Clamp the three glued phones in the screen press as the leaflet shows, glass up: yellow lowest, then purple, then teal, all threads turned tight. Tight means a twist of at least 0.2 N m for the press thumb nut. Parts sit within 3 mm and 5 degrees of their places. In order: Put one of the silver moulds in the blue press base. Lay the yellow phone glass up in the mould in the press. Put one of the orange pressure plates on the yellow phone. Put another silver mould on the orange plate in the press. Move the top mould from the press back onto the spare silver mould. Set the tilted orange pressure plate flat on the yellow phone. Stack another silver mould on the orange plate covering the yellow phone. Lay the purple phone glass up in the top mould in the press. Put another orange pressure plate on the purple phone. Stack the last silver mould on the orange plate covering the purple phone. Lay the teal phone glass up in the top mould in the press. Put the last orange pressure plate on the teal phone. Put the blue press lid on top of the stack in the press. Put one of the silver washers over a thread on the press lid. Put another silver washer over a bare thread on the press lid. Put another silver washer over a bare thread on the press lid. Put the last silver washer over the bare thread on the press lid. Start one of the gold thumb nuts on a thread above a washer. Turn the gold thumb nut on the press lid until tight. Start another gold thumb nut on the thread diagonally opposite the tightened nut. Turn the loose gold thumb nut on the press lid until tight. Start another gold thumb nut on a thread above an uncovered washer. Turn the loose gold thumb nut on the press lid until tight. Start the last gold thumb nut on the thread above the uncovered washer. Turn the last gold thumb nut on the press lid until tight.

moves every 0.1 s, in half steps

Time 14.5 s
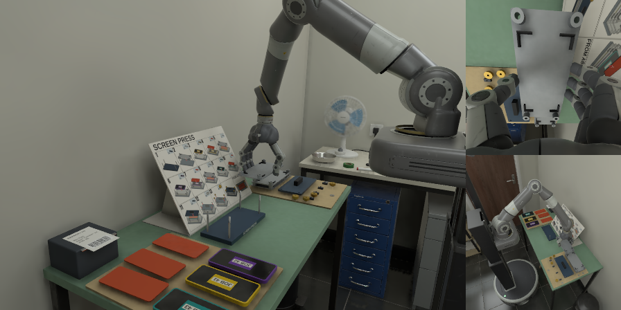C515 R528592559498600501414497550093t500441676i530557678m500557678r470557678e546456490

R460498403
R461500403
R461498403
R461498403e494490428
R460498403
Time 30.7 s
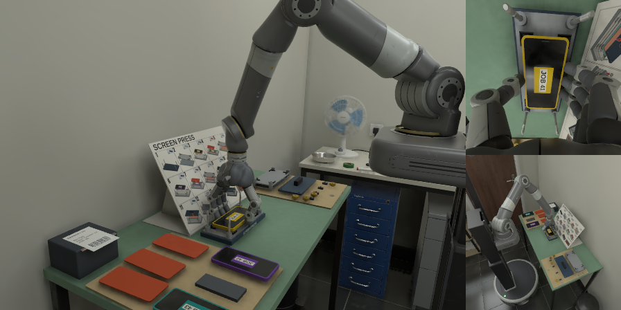C515 R502612496499600501414499550070t500452676i530546678m500545678r470545678e537462448

R500502500500502500500
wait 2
Rt500509499i500496500m500496500r500496500
Rt500503500i500499500m500499500r500499500
Rt500499500i500501500m500501500r500501500
Rt500498500i500502500m500502500r500502500
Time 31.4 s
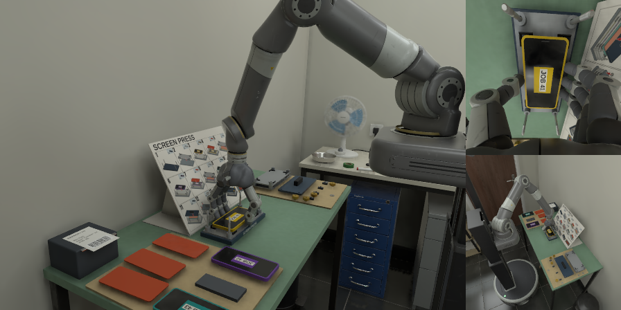C515 R502612496499600501414499551073t500450676i530546678m500546678r470546678e537462448

Rt500497500i500503500m500503500r500503500
Rt500496500i500505500m500505500r500505500
Rt500496500
hold
Rm500502500
Ri500501500r500501500
hold
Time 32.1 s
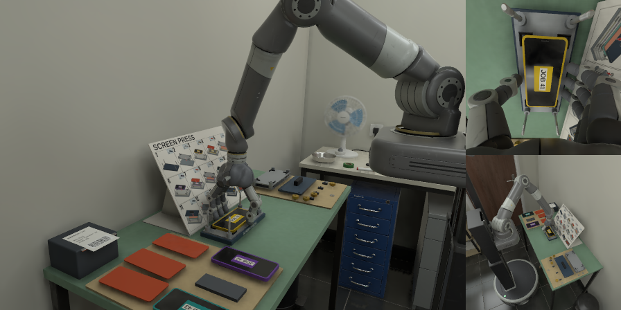C515 R502612496499600501414499551082t500446676i530551678m500552678r470551678e537463448

hold
R500494500
R502474500
R500452500500498500500
R493428495500488500500
R484414484500476500500
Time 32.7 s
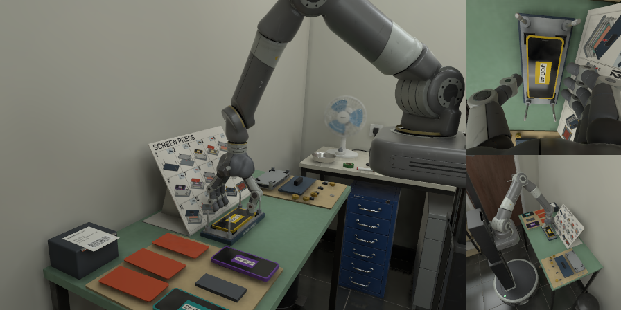C515 R502602495499600501412498548083t500446676i530552678m500552678r470552678e541456446

R465428465500452498500
R444452446500428498500e520482485
R432476439500418498500e504498489
R432494437500414498500e494508499
R434500437500412500500e488512504
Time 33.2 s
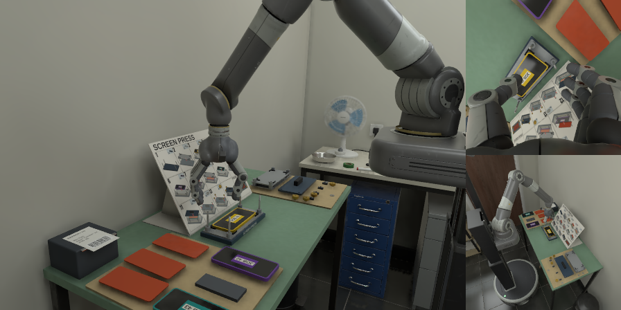C515 R487590481499600500401499483083t500446676i530552678m500552678r470552678e546451444

R434504437500414500500e486516504
R432510435498416500500e481524505
R430518435498420502500
R437534441500436502500
R448550451500458502500
